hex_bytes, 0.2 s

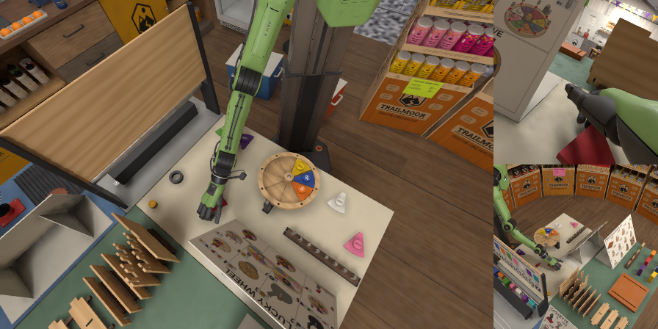R -170 855 238, 2 96 -28, -60 -21 -77, 0, tips 64 96 80, 23 80 105, 5 85 110, -13 79 106. Base. Camera 849, -6 89 46, 100 6 0

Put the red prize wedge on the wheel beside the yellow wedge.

80D7BB7C8800800800FFF8008008008008008008027F3803800800800800800800
